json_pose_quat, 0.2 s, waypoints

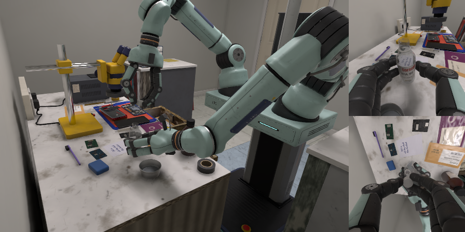R 664 -60 215, 25 10 -96, -96 16 -24, 12, tips 0 -19 176, 15 16 178, -15 16 178. L 683 -47 70, 34 -88 -34, -93 -37 1, 36, tips 0 29 176, 15 -29 178, -15 -29 178. Camera 975 577 459, -54 -75 -39, -82 57 5
{"right": {"position": [0.664, -0.060, 0.215], "rotation": [0.128, -0.647, 0.750, -0.046], "gripper": 0.012, "thumb": [0.000, -0.019, 0.176], "index": [0.015, 0.016, 0.178], "middle": [-0.015, 0.016, 0.178]}, "left": {"position": [0.683, -0.047, 0.070], "rotation": [0.326, 0.677, -0.459, 0.473], "gripper": 0.036, "thumb": [0.000, 0.029, 0.176], "index": [0.015, -0.029, 0.178], "middle": [-0.015, -0.029, 0.178]}}

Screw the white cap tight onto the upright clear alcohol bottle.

{"right": {"gripper": 0.000, "thumb": [0.000, -0.001, 0.169], "index": [0.015, 0.001, 0.172], "middle": [-0.015, 0.001, 0.172]}, "left": {"position": [0.684, -0.047, 0.058], "rotation": [0.325, 0.677, -0.459, 0.475], "gripper": 0.021, "thumb": [0.000, 0.000, 0.164], "index": [0.015, -0.006, 0.170], "middle": [-0.015, -0.006, 0.170]}}
